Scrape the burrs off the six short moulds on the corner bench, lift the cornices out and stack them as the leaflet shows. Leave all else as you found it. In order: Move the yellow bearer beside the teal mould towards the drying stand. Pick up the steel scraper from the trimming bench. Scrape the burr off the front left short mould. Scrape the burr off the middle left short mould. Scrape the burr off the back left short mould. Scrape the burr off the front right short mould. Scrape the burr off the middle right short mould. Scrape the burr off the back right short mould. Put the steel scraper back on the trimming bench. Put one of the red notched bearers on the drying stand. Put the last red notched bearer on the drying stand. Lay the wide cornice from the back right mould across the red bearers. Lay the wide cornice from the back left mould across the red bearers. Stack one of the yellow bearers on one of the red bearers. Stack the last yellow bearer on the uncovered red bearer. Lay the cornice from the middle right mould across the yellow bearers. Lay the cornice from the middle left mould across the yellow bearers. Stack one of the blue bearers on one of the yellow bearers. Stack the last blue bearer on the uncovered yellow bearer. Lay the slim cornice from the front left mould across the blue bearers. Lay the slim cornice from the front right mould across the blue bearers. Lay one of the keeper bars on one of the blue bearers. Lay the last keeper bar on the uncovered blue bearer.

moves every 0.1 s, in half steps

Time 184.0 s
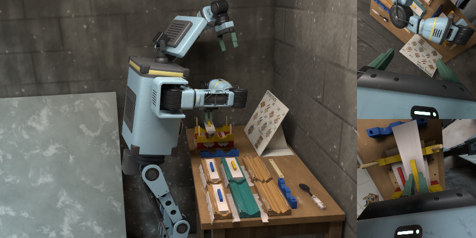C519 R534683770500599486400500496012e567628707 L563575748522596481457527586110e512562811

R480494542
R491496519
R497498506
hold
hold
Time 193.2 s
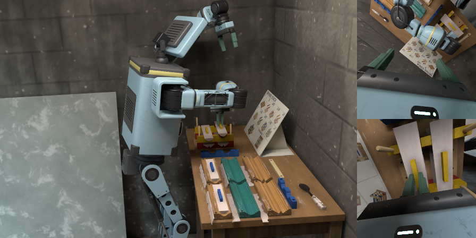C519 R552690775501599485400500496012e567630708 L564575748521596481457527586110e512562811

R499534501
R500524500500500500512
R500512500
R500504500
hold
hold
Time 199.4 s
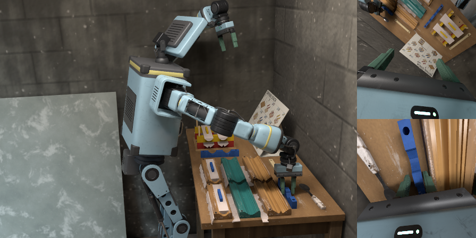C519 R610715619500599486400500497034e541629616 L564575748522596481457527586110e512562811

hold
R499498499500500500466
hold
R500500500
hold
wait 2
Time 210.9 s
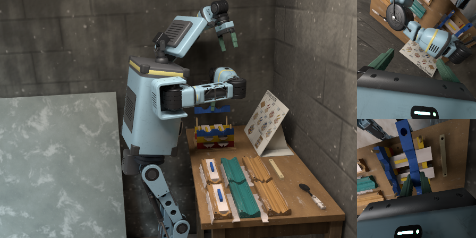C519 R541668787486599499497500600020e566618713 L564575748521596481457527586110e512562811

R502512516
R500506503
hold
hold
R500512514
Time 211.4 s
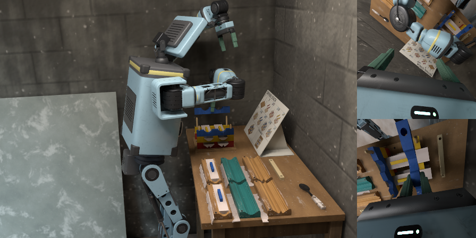C519 R542670789486599500497500600020e566619714 L564575748522596481457527586110e512562811

R499526524
R498532523
R499530513
R500530506
R500526500
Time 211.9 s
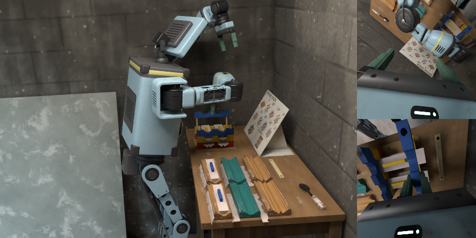C519 R541678793486599500497500600020e563623718 L564575748521596481457527586110e512562811

R500516500
hold
hold
hold
R500518500
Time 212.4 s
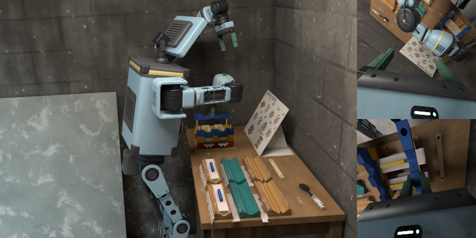C519 R541680793486599500497500600020e563624718 L563575748522596481457527586110e512562811

R500536500
R500546500
R500544500
R500536500
R500524500500500500512
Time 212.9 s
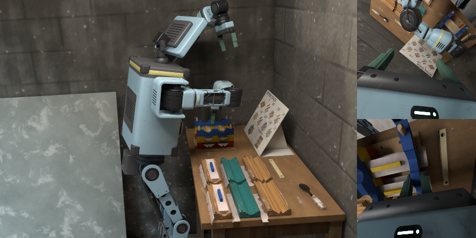C519 R541691793486599500497500600020e563630718 L564575748522596481457527586110e512562811

R500512500
hold
hold
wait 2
R500476500e501480501
R500448500
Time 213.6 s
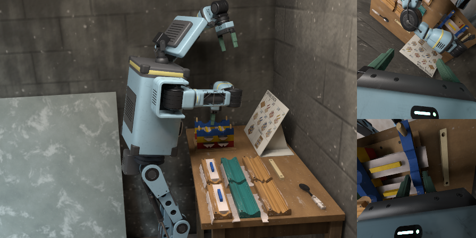C519 R541690793486599500497500600032e563630718 L564575748521596481457527586110e512562811

R501422496500498500500
R502414486500492500500
R506432464500482500500
R510464440500472500500
R512492429499466501500
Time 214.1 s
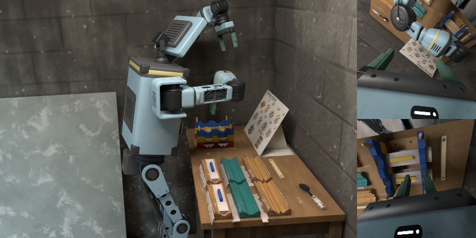C519 R542673786487599498484499599032e566621712 L563575748522596481457527586110e512562811

R514506427499464501500e521498443
R511514428499464501500
R509516429499464499500
R511518428499464499500
R514516427499464501500
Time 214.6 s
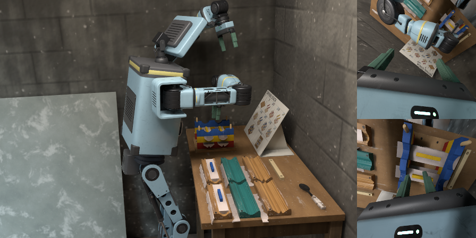C519 R545676766489599493451500587032e571622695 L563575748522596481457527586110e512562811

R514516430499464501500
R512518429500464500500
R511518428500466500500
R512518429499466501500e501500438
R512522432497466500500
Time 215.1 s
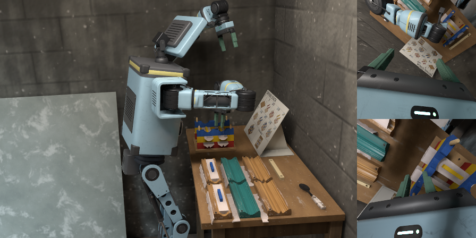C519 R548681746491599490425500566032e572624677 L564575748522596481457527586110e512562811

R511526439499470499500
R507530460500480500500
R504528484
R500518497
hold
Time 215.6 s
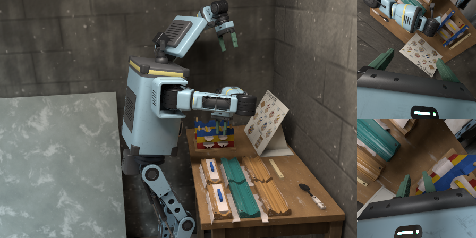C519 R550687737493599488416500554032e571627669 L564575748521596481457527586110e512562811

hold
R500500500
B499499500
B491496499
B478491497
B464486495
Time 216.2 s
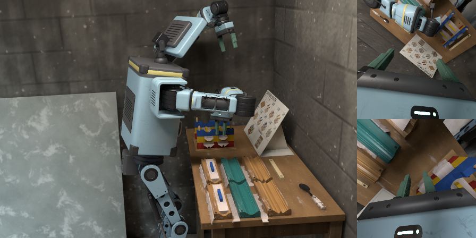C519 R547688734492599488416500554032e568627666 L562575746521596480457527586110e509562808

B455483494
B453482494
B459483495
B471488496
B487495498
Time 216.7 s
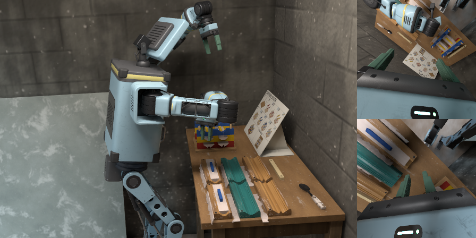C519 R527687716493599489417500556032e548627648 L540574726521596481459527587110e491562792

hold
hold
hold
hold
hold
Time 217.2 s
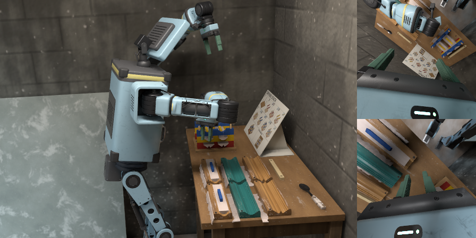C519 R528688717492599489417500556032e547627648 L542575728521596480459527587110e491562792

hold
hold
R504506482500490500500
R505512460500480500500
R506518445500474500500
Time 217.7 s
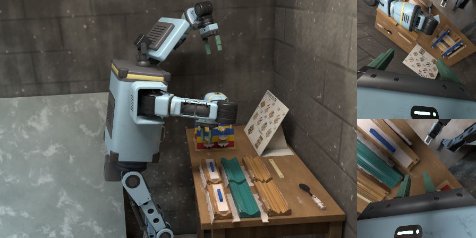C519 R528689712493599488413500550032e546627644 L542575728521596480459527587110e491562792

R508520436500468500500
R509522432499466501500 L500500500
R511522433499466501500
R508522433500466500500
R508522433500466500500
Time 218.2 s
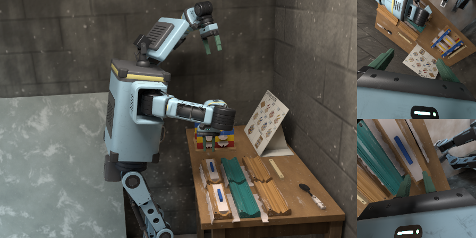C519 R530695694497599487402500520032e541628627 L541575727521596480459527587110e491562792

R508522433500468500500
R510520437500470500500e469490443
R507516452499476501500
R505508469499484501500
R502504486500492500500
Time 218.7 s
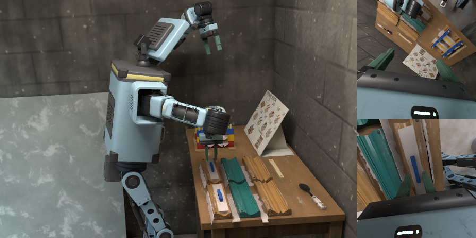C519 R532699680500599486400500496032e533626613 L541575727521596480459527587110e491562791

hold
hold
hold
R501514499
R503528500499502499500
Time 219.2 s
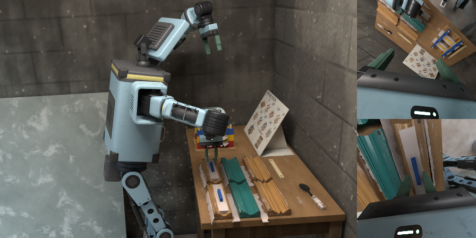C519 R532702679500599486400500495032e532627613 L541575727521596480459527587110e491562791

R503534500
R501532499
R500528497
R500522497
hold
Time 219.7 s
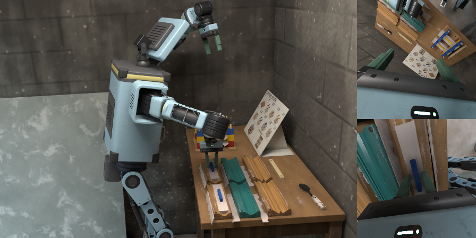C519 R532709679501599485400500496032e533631614 L541575727521596480459527587110e491562791

R500504500
R500500500500500500468
R500500500
hold
hold
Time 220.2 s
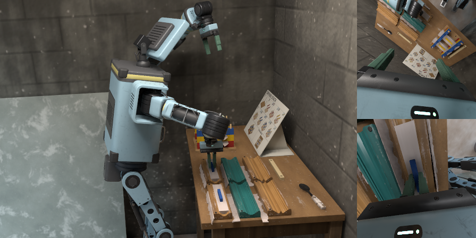C519 R532709679501599485400500496012e533631614 L541575727521596480459527587110e491562791

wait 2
R500492500
R500482500
R500464500
R500448503
R501434520
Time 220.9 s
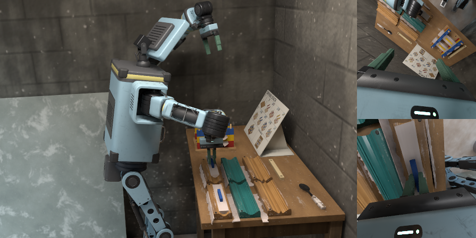C519 R532702679501599486400500496012e532628613 L541575727521596480459527587110e491562791

R500424544e526468533
R500430566e540468563
R501444583e546476582
R498460592e545486595
R498466598e540488601
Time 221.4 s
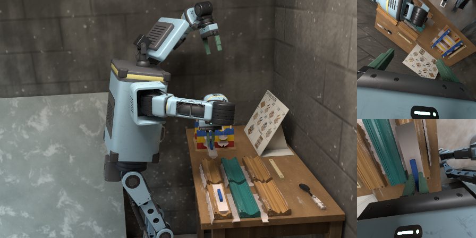C519 R532685697501599485400500496012e543621630 L542575727521596480459527587110e491562791

R499470600e530488602
R499474600e521490603
R499478600e516492603
R497484602e508494602
R499486603501502499500e501494600
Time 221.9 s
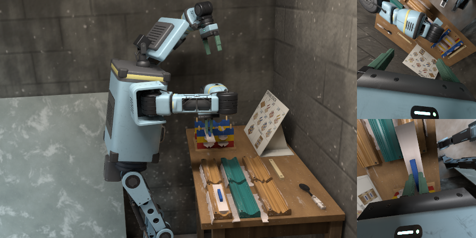C519 R532679725500599485400500496012e549619659 L542575727521596480459527587110e491562791

R499484603e494494599
R499490600e489498597
R500490602e481496595
R499490603e476496595
R497492602e469498594
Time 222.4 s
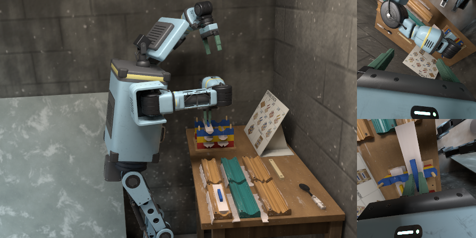C519 R533676754500599485400500497012e545618686 L541575727521596480459527587110e491562791

R498494595e464498587
R500492585e463496577
R499496562e469498559
R501498540
R503498517
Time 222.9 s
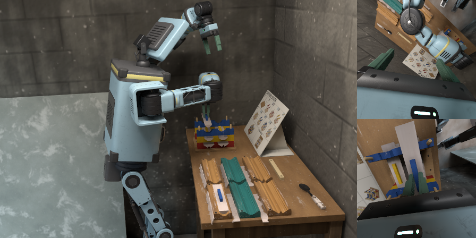C519 R532674774501599485400500497012e536617705 L541575727521596480459527587110e491562791

R502500504500500500500
hold
hold
R499516499
R500536497
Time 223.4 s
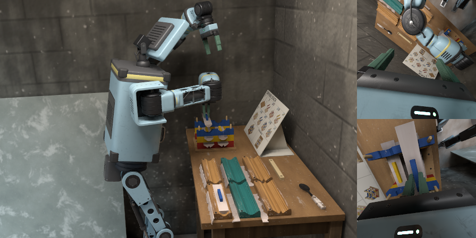C519 R533676774501599485400500497012e536618706 L541575727521596480459527587110e491562791

R500546497
R500544500
R500536500
R500524500500500500512
R500512500
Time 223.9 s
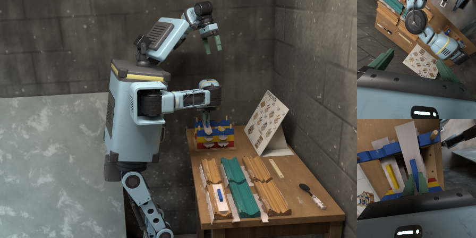C519 R533686774501599485400500497012e536624706 L541575727521596480459527587110e491562791

hold
hold
hold
hold
R500474500
R500448494
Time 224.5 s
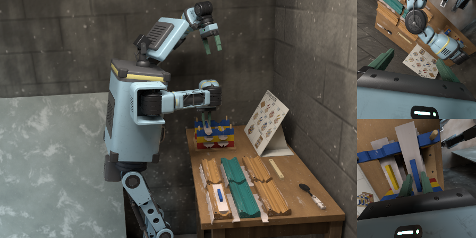C519 R533685774501599485400500497024e536624706 L541575727521596480459527587110e491562791

R502442469e522462468
R502454436500498500508
R505474411
R506494395
R504508391
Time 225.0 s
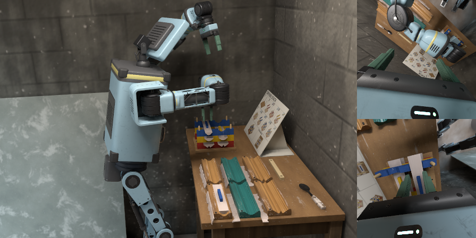C519 R533675756501599486400501496032e545618688 L541575727521596480459527587110e491562792

R504514391e525502397
R504516391e518500396
R504516391e513504396
R504520391e507510394
R503520392e498508394
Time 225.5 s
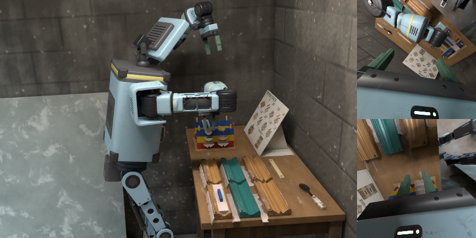C519 R534679726501599486400500496032e549619659 L541575727521596480459527587110e491562792

R503518392e490506391
R503518392e481506392
R504520394e473506392
R504520394e463504391
R504520394e455504391
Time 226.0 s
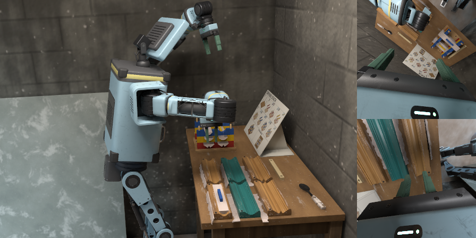C519 R534684697501599486400500496032e542621629 L541575727521596480459527587110e491562792

R504520394e445504390
R503518395e436502393
R504518394500498500500
R504518394
R504518394
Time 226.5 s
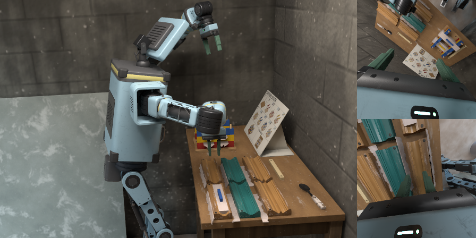C519 R535689668501599486400500495032e523621601 L541575727521596480459527587110e491562792

R501518394
R503518395
R504518394
R504520394499500501500
R504520394
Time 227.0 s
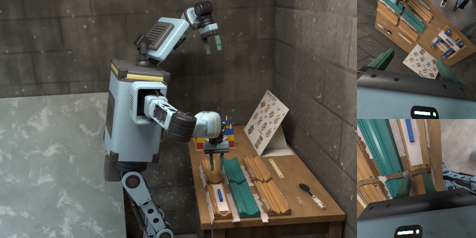C519 R535695638501599486400500495032e495620584 L541575727521596480459527587110e491562792

R504518394500500500500
R504516399e422496478
R503516409
R502512433
R500508456
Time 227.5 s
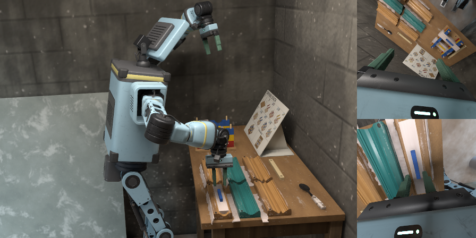C519 R535699613501599486400500495032e477618579 L541575727521596480459527587110e491562791

R501504479
hold
hold
hold
R501512499
R500526497500502500500
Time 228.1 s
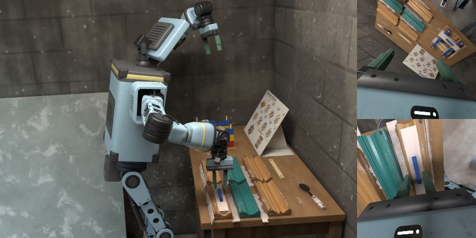C519 R536701610501599486400500495032e476618579 L541575727521596480459527587110e491562791

R498534496
R501532496500502500500
R501528496
R500522497
hold
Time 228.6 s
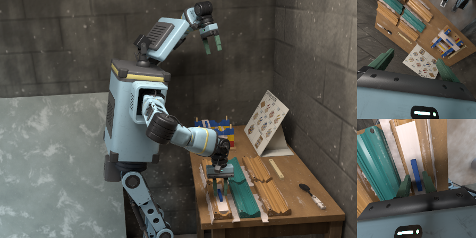C519 R536709609500599486400500496032e480618579 L541575727521596480459527587110e491562791

hold
R500500500500500500469
hold
hold
hold
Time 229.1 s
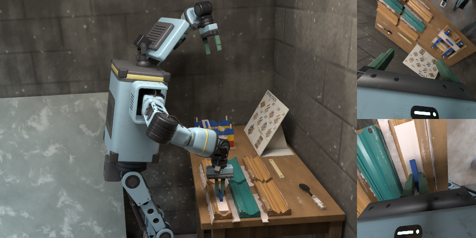C519 R535709609500599486400499496012e480618579 L541575727521596480459527587110e491562791

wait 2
R503492500
R503484500
R502472507500502500500
R499468521
R501474554500504500500
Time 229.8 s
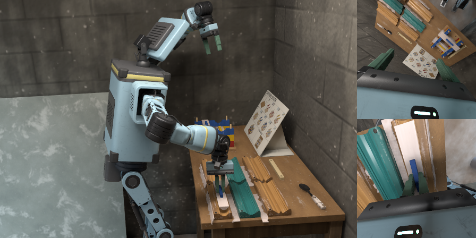C519 R536704611500599486400500497012e479618579 L541575727521596480459527587110e491562791

R502484582500508500500
R503490596500508500500
R503492599500508500500
R501492592500508500500
R501492581500508500500
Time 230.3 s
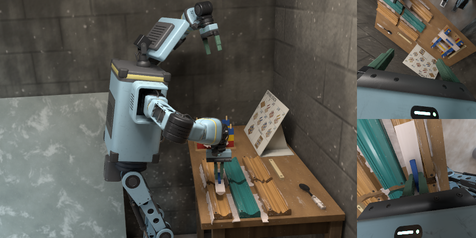C519 R537701636499599486400500505012e496621584 L541575727521596480459527587110e491562791

R500494561
R500496538500502500500
R499498518
R500500506e507496504
Re503490500
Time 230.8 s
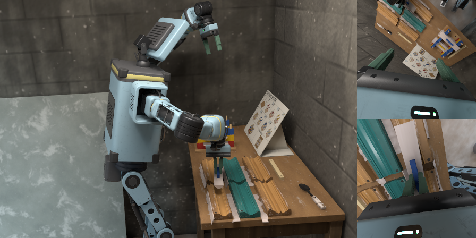C519 R537700645499599486400500507012e505622588 L541575727521596480459527587110e491562791

hold
hold
hold
R500498500 B501500501
B505500509
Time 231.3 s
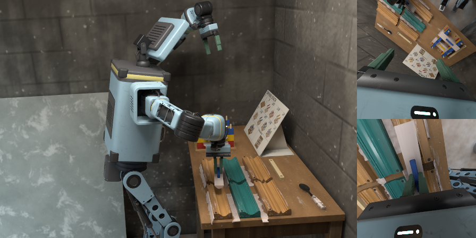C519 R537700646499599486400500507012e505621588 L541575728521596480459527587110e491562792

B511500524
B519501541
B526501554
B531501563
B532502566
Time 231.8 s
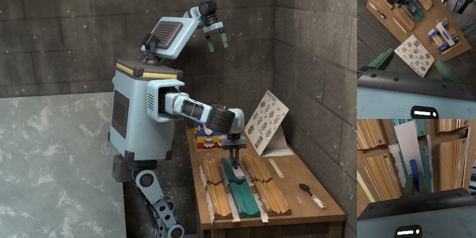C519 R562700669501599486401500488012e536621604 L551575750524596485444527578110e489562802

B531502565
B528501559
B522501548
B515501533
B507500516
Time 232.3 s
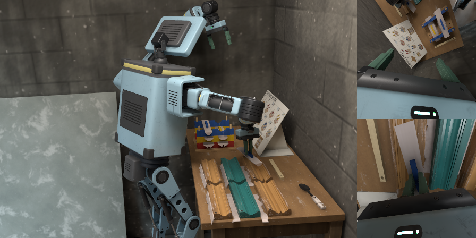C519 R581700696504599486404499470012e571621630 L555575775527596489430527567110e485562815

hold
hold
hold
hold
hold
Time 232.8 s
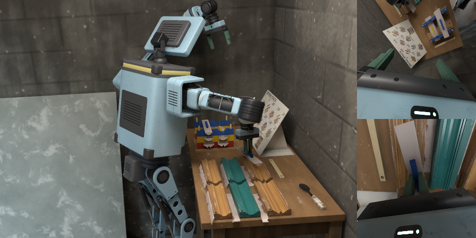C519 R580700696504599486404500470012e571621631 L555575774527596489431527567110e484562815

hold
hold
R499476501
R495450509
R485428522500502500500
